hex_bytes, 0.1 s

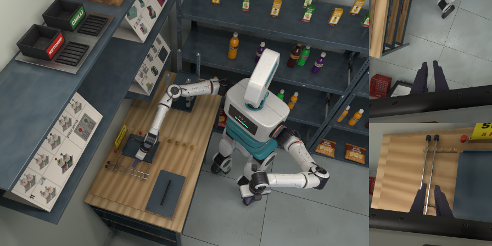R -313 1643 787, -44 88 -15, 29 30 91, 22. L 305 1402 477, 2 100 2, 99 -2 16, 16. Base. Camera 1727, -1 83 55, 100 1 0

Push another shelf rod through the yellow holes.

806802851800800800D4C800800800800800800DF6800800800
